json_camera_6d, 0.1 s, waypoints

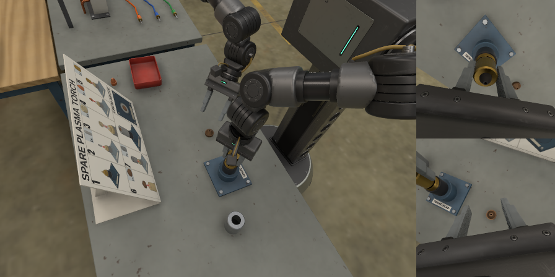R 14 -85 833, -39 86 34, -85 -47 22, 56. L 73 57 761, -8 54 84, -84 -50 24, 38. Camera 1629, 8 -54 -84
{"right": {"position": [0.014, -0.085, 0.833], "rotation": [-0.347, 0.202, -0.916, -0.853, -0.474, 0.218], "gripper": 0.056}, "left": {"position": [0.073, 0.057, 0.761], "rotation": [-0.544, 0.681, -0.490, -0.835, -0.497, 0.235], "gripper": 0.038}}

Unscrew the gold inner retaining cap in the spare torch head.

{"right": {"position": [0.015, -0.085, 0.833], "rotation": [-0.341, 0.198, -0.919, -0.857, -0.467, 0.217], "gripper": 0.056}, "left": {"position": [0.073, 0.057, 0.760], "rotation": [-0.263, 0.801, -0.538, -0.961, -0.266, 0.075], "gripper": 0.000}}
